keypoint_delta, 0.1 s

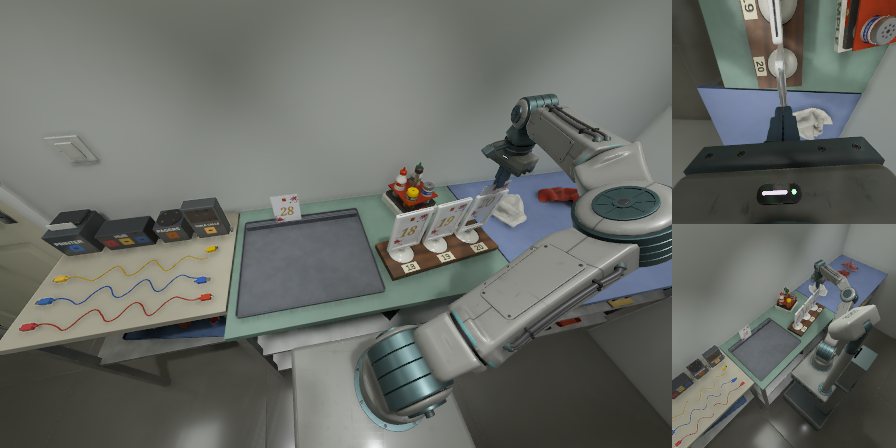R 509 443 573, 17 98 5, -32 1 95, 0. Base. Camera 714, 0 74 67, 100 0 0

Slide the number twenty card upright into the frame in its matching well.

R500515500500501501500501501 B500500500
